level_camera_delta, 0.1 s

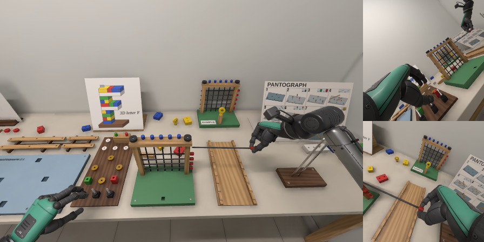R 253 413 352, -28 96 -10, 5 11 99, 2, tips 16 34 124, 17 57 125, 6 45 62, -10 43 56, -22 42 51. L -305 481 198, 34 66 67, -31 75 -58, 36, tips 19 -16 126, 21 -67 126, 4 -67 125, -9 -33 68, -20 -33 62. Base. Head 0 35. Camera 1354, 0 64 77, 100 0 0

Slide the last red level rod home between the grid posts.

R499500496500500500498t502511497i501489496m500500500r500500500l501499501 L500500500500500500501t500500500i500500500r500500499l501500500 B500500500
